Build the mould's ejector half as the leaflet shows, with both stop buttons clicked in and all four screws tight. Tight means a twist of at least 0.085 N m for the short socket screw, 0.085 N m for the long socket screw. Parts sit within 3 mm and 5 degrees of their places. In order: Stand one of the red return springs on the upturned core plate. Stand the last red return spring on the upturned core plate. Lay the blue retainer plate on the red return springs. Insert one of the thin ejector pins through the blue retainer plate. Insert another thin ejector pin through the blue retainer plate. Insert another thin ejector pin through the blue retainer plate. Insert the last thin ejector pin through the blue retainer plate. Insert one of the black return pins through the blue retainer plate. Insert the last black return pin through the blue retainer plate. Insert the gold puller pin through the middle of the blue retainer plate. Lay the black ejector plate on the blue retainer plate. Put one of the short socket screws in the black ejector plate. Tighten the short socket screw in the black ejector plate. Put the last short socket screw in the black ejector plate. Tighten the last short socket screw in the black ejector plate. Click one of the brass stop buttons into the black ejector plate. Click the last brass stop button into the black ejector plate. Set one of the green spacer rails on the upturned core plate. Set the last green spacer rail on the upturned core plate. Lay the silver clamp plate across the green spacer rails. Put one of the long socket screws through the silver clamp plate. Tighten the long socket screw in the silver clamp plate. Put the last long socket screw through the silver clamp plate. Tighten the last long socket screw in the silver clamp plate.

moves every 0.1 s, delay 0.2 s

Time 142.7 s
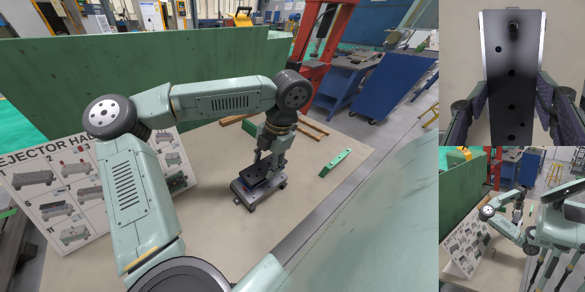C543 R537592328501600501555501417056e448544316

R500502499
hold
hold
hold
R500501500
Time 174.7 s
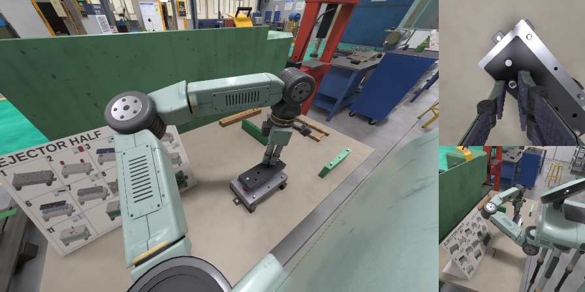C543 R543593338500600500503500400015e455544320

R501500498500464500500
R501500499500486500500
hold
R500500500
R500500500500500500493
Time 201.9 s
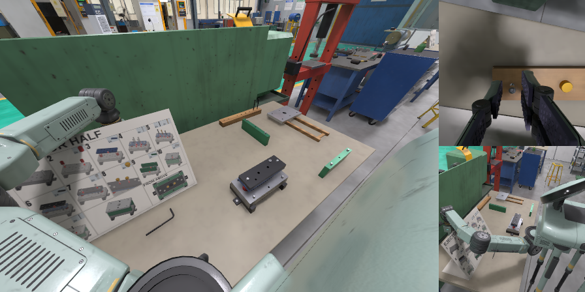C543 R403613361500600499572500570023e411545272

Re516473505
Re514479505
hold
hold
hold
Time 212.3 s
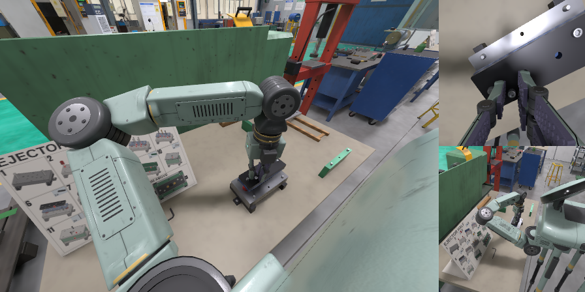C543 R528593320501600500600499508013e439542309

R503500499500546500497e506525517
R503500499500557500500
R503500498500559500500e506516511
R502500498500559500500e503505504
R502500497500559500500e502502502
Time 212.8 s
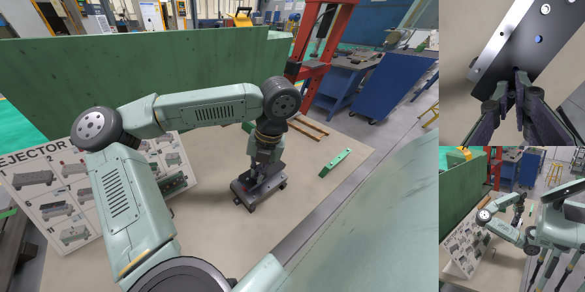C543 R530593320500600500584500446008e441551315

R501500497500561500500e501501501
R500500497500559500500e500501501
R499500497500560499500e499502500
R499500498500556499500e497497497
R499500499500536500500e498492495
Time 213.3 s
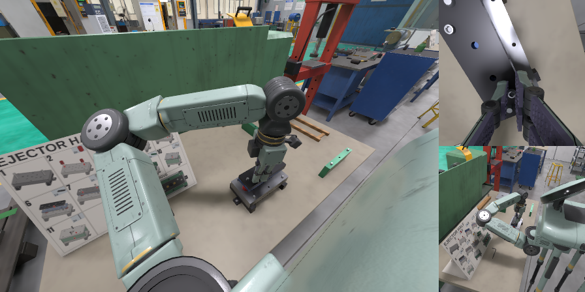C543 R530593318500600500493500400008e442552316

R499500500500515500507
hold
R500500501500495500500
R501500501500476501500
R501500502500455501500
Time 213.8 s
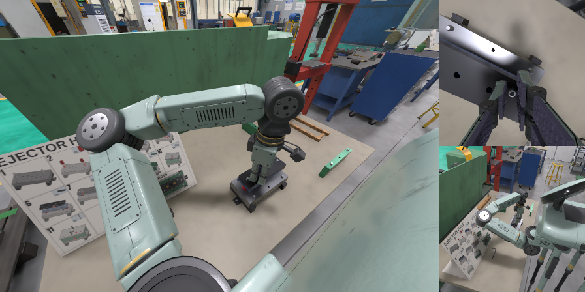C543 R530592318501600499452500412015e441550314

R500500503500442500500e498484491
R499500504501440500500e499497498
R499500504500439500500e499497498
R499500503500441500500e499496497
R498500502500440500500e498499498
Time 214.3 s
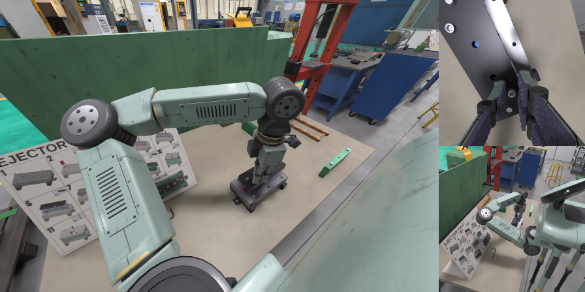C543 R530593319500600500535500406015e441544311

R497500502500440500500e497500498
R497500501499440500500e497502499
R497500500499444500500e497501498
R498500500500464500500e498501499
hold
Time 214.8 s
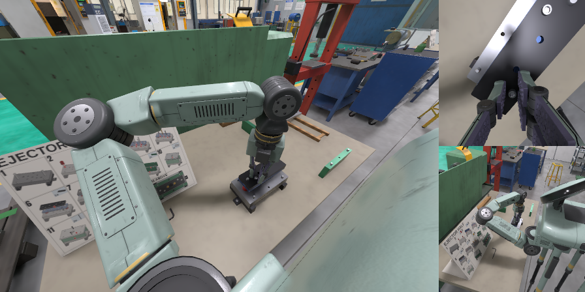C543 R529593320501600499599499486015e439544310

R500500500500498500500
hold
R500500500500500500493
hold
R500500500500505500500
R501500500500524500500
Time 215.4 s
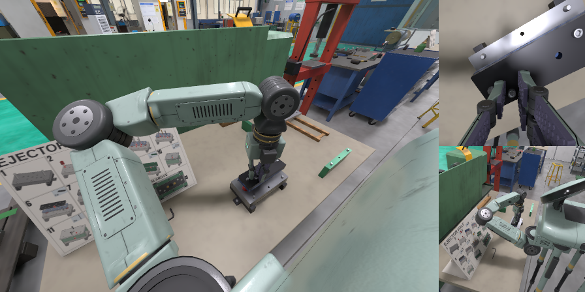C543 R528593320501600500600499508013e439544310

R503501500500545500497
R503501499500556500500
R503501499501560500500e506515510
R502501498501560500500e502502502
R502501498501561500500e502502502
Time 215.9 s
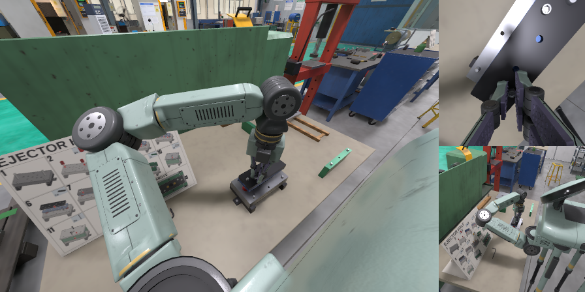C543 R530593320500600499585499447008e442552315

R501501498500560500500e501501501
R501501497500559500500e499498499
R500501497500558500500e499501500
R499501498500557499500e498499498
R499501499500536499500
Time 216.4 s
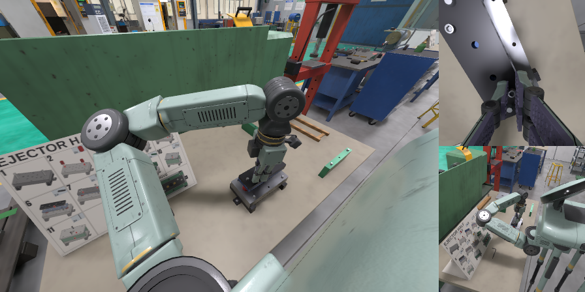C543 R530593318500600500493500400008e442551316

R500501500500515500507
hold
R500501501500495500500
R500502501500475500500
R500502502500454500500
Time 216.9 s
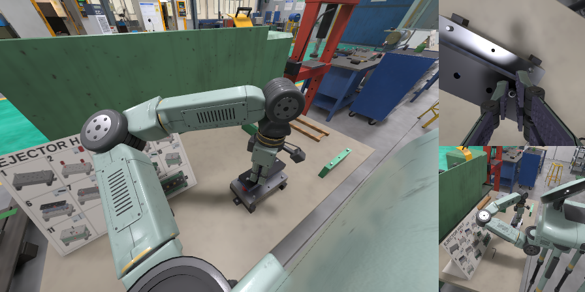C543 R530593318501600500452500412014e442551315

R500500503500443500500e498479488
R500499503500441500500e499490494
R499500503500439500500e500497498
R498500503500441500500e499498498
R497500503499441500500e498496496
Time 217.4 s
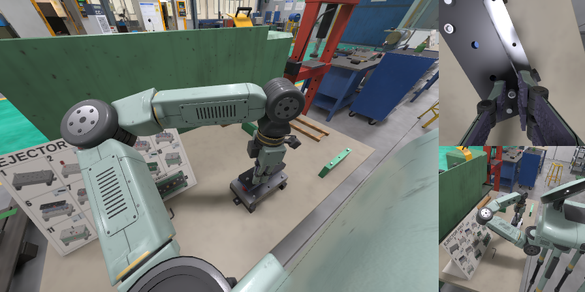C543 R530593319500600500535500406015e441544311

R497500502499440500500e498499498
R497500502500439500500e498503500
R498500501500444500500e497499497
R498500500500465500500
R499500500500485500500
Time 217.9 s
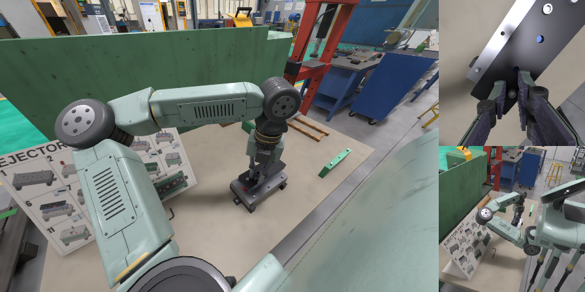C543 R529593320501600500599499486015e439543310

R500500500
hold
R500500500500501500493
hold
R500500500500505500500
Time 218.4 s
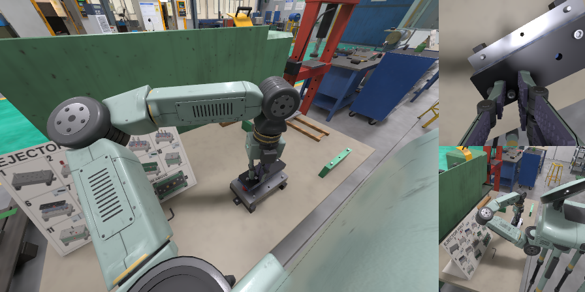C543 R529593320501600500600499508015e439542309

R501500499500524500500
R503500499500545500497e506525517
R503499498500557500500
R503499498500560500500e506517512
R502499497500560500500e504508506
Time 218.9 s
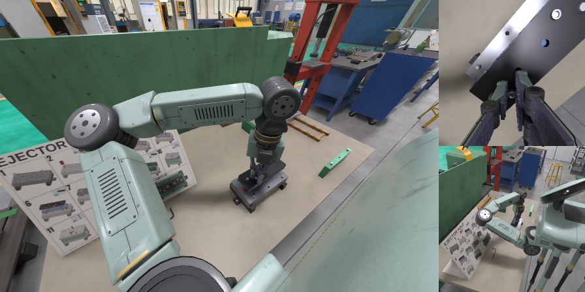C543 R529593320500600500590500455009e441550314

R502500497500559500500e502501502
R501500497500560500500e500497499
R500500497500560500500e500504502
R499500497500560500500e499503501
R499499497500556500500e499501500
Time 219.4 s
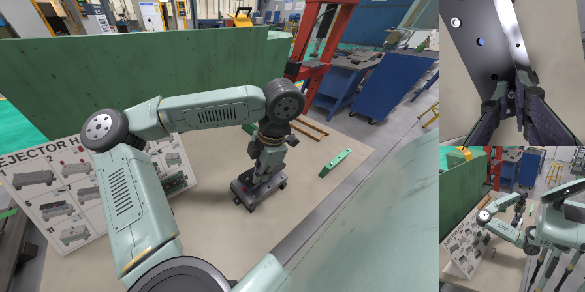C543 R530593319500600500504500400009e442552316

R499500499500536500500e499499499
R499499500500514500506
hold
R500500501500496500500
R500501501500475500500
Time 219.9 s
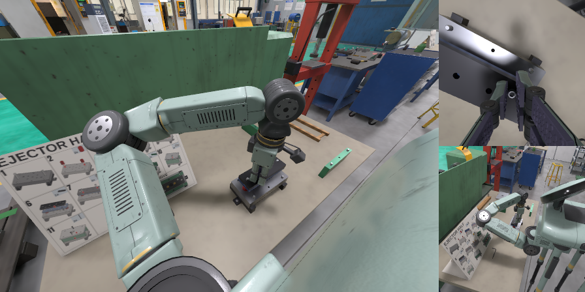C543 R530593318501600500452500412015e442552316

R501500502500454500500
R500499503500444500500
R500500503500441500500e498483490
R499500503500441500500e499499499
R499500503500440500500e499503501
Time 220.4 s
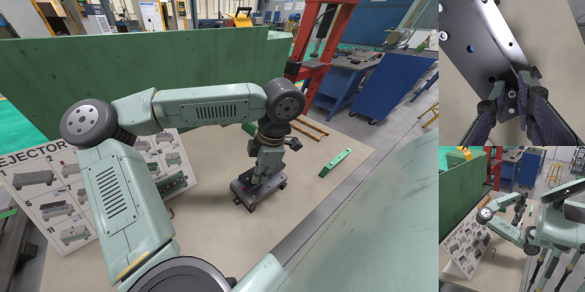C543 R530593319500600500525500403015e441543310

R498500503500440500500e498499498
R497500502499440500500e497502499
R497500501499441500500e497504500
R497500501500444500500e497502499
R498500500500463500500
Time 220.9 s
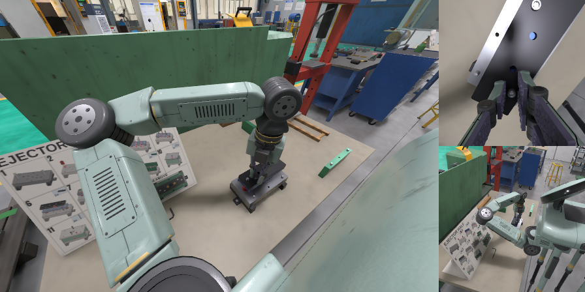C543 R529593320500600499597499475015e440544310

R499500500
R500500500500498500500
hold
R500500500
R500500500500500500493
hold
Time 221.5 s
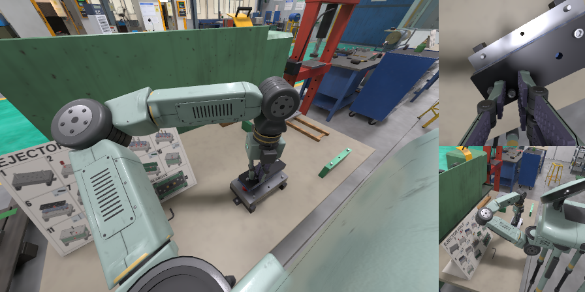C543 R529593320501600500600499508015e439543309

R500500500500505500500
R501500500500525500500
R503500500500545500500e506524516
R503500499500556500497
R503500498501558500500e505513509
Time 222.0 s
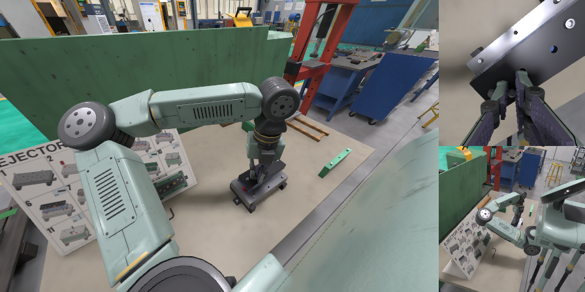C543 R529593320500600499597500474009e440548313

R502500498501560500500e503505504
R502501497500560500500e502502502
R501501497500560500500e500499500
R500501497500559499500e500501500
R500501497500559499500e499505501
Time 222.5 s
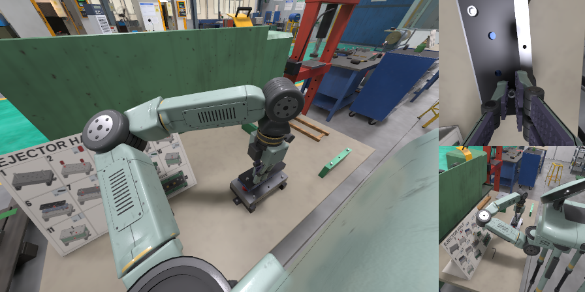C543 R530593319500600500524500403008e442552316

R499501498500555500500e498498498
R499501499500535500500e498493496
R500501500500514500507
hold
R500501501500496500500
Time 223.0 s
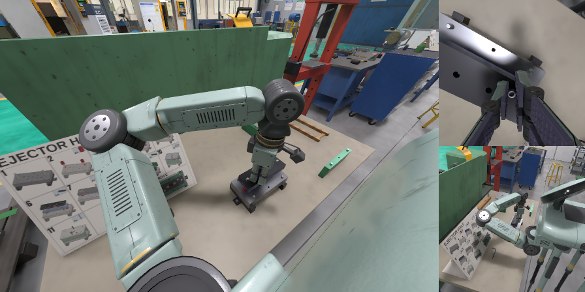C543 R530593318501600500452500412008e441551315

R500501501500476500500
R500501502500454500500
R500500503500443500500e498480489
R500499503500440500500e499490494
R499500503499441500500e500497498
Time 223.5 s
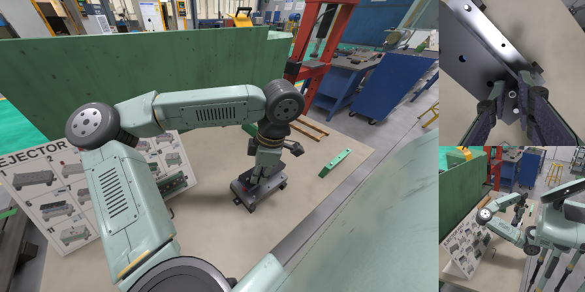C543 R530593319500600500504500400015e441544311

R498500503499441500500e499502500
R498500503500440500500e497503500
R497500502500440500500e497499497
R497500501500440500500e497499497
R497500500499445500500e497497496
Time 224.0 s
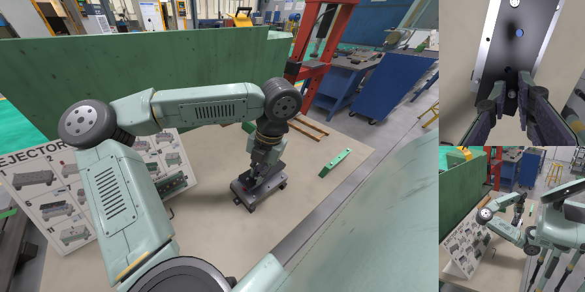C543 R529593320501600500590499456015e440544310

R498500501499464500500
R499500501500485500500
R500500500
hold
R500500500500501500493
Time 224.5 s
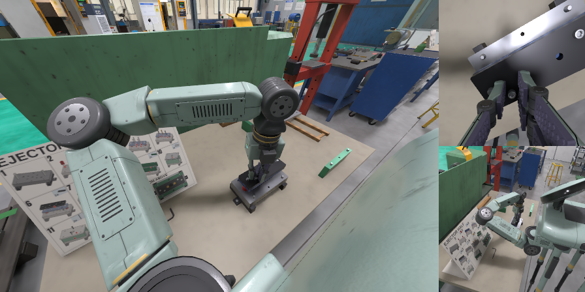C543 R528593320501600500600499508015e439542309

hold
R500500500500505500500
R502500500500524500500
R503500499500545500497
R503500499500556500500e508530519
R503499498501559500500e507521514
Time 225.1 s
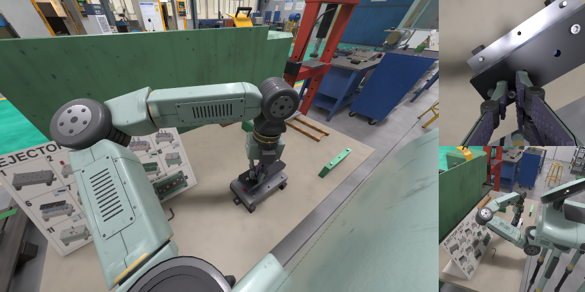C543 R529593320501600500599499485009e440546312

R502499497501560500500e504510507
R502499497500559500500e502499501
R501499497500560500500e501500500
R500499497500559500500e500502501
R499499497500559500500e500500500
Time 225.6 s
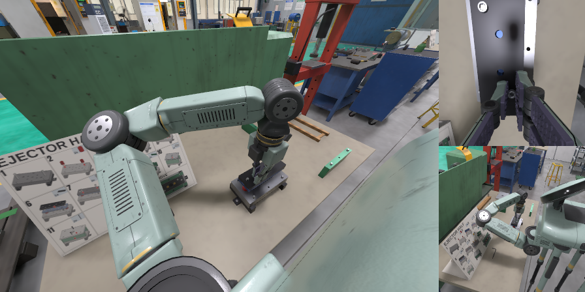C543 R530593319500600500535500406009e442552316

R499499497500557500500e499498499
R499499498500535500500
R499499500500513500506e499499499
hold
R500500500500496500500
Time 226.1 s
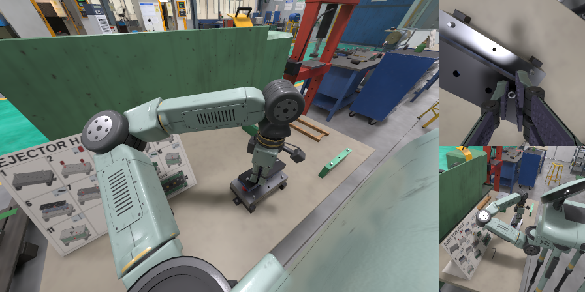C543 R530593318501600500453500412009e442553316

R501501501500476500500
R501500502500455500500
R500499503500444500500e498477487
R499500503499441500500e499486492
R499500504499440500500e499498499
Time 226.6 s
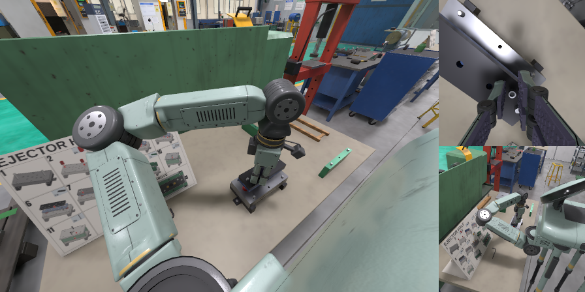C543 R530593318500600500493500400015e441545312

R498500504500439500500e499503501
R498500502500440500500e498499497
R497500501500441500500e498498497
R497500501500441500500e497500498
R497500501499444500500e497500498
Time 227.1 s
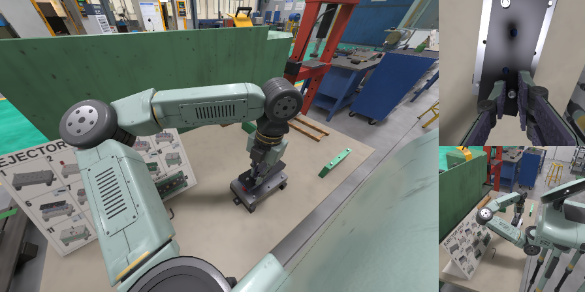C543 R529593320500600500584500446015e440543310

R498500501499464500500
R500500500500487500500
hold
R500500500500500500500
R500500500500500500493
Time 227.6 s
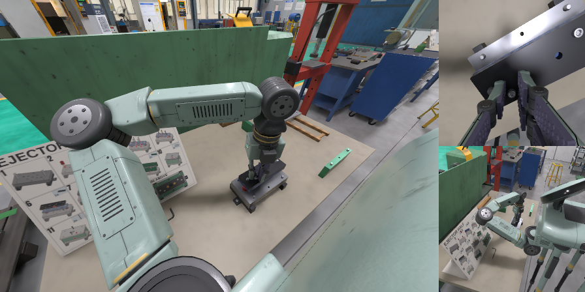C543 R529593320501600500600499507015e439543309

hold
R500500500500504500500
R501500500500524500500e501515509
R503500500500546500500
R503500499500557500497
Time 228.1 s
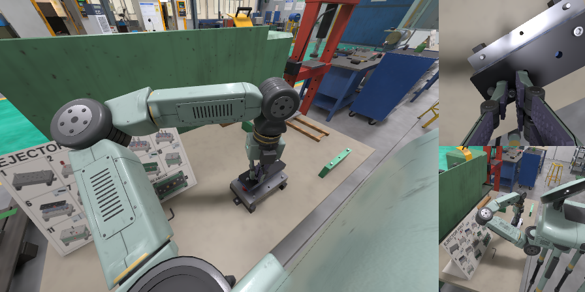C543 R529593320501600500600499495009e439545311

R503500499501558500500e505515510
R502500498501560500500e503505504
R502500498500560500500e502501502
R501500497500559500500e500497499
R500500497500560499500e499502500
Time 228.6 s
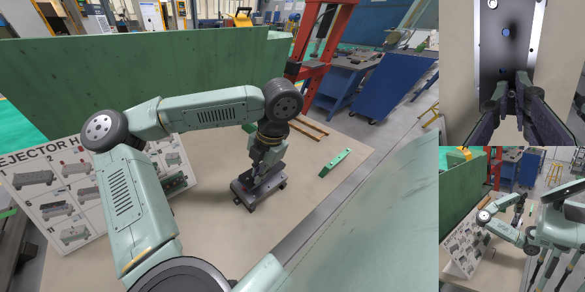C543 R530593319500600500545500411008e442552316

R500500497500559499500e499504501
R499500498500556500500e498498498
R499500499500536500500e498493496
R500500500500515500506
hold
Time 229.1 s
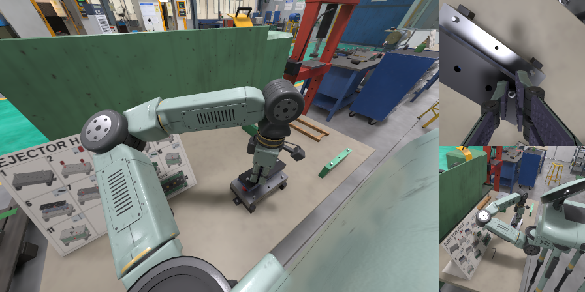C543 R530593318501600500454500411008e441551315

R500500501500495500500
R500501501500475500500
R500500502500454500500
R500500503500443501500e499479489
R500500503500442500500e500491495
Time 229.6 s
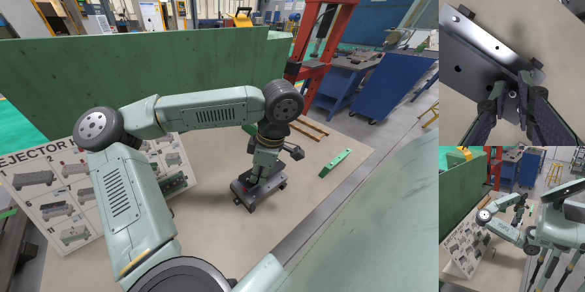C543 R530594318501600500484500401015e441546312

R499500503500441500500e499498498
R498500503500441500500e499502500
R498500502499440500500e498503500
R498500502499441500500e497500498
R497500502500441500500e497501499
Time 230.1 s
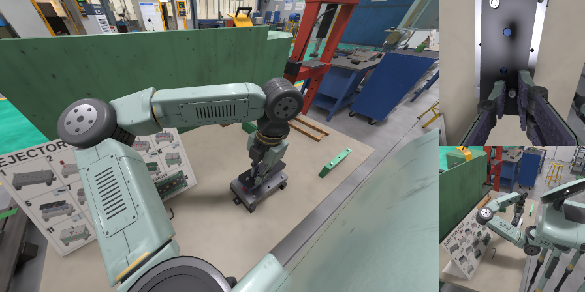C543 R530593320500600500578500438015e440544311

R497500501500443500500e496495495
R498500500500464500500
R499500500500486500500
hold
R500500500500500500500
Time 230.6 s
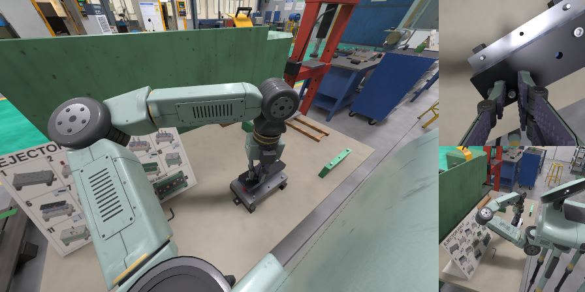C543 R528594320501600500600499507015e439542309

hold
R500500500500500500493
R500500500
R500500500500504500500
R501500500500524500500
R503500499500546500500
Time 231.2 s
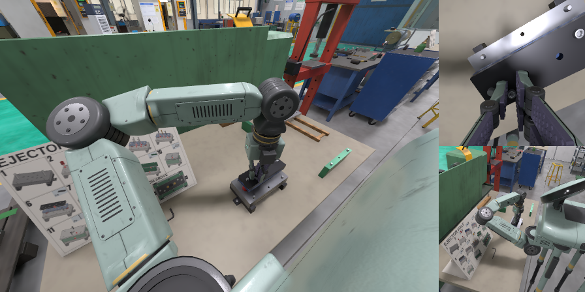C543 R528594320501600500600499506009e439542309

R503499499500557500497e508531520
R503499498500560500500e507522514
R502499498501560500500e505513508
R502500497500559500500e502501502
R501499497500559500500e500498500
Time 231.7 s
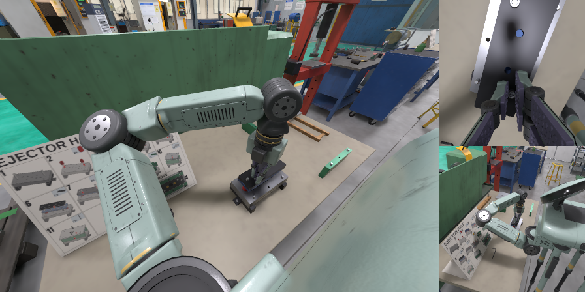C543 R530593320500600500562500422009e442552316

R500499497500560499500e499500499
R499499497500561499500e498499498
R499500497500555500500
R499500498500536500500
R499499500500515500506
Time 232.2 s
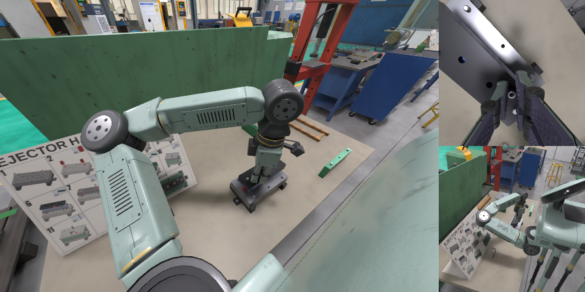C543 R530594318501600500464500407009e442553316

R500499501500502500500
R500499501500495500500
R500500501500475500500
R500501502500455501500
R500500503500443501500
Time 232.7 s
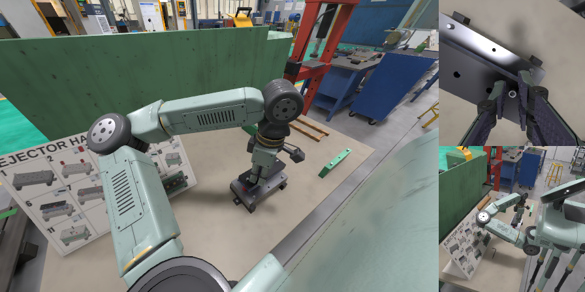C543 R530593318501600500464500407015e442553316

R500500503500441500500e497477487
R499500503500441500500e497488492
R498500503499440500500e498498497
R498500503500440500500e498503500
R498500502500441500500e497502499
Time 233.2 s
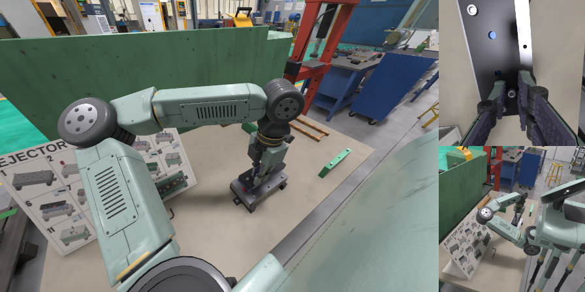C543 R530593320500600500563500423015e441543311

R497500501500441500500e496500498
R497500501500444500500e496505500
R498500500500464500500e498508503
R500500500500486500500
hold
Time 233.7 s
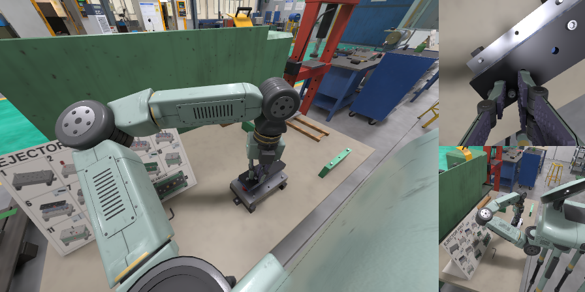C543 R529593320501600500600499505015e439545311

hold
R499500500500501500493
R500500500500505500500
R501500499500524500500
R503500499500545500500
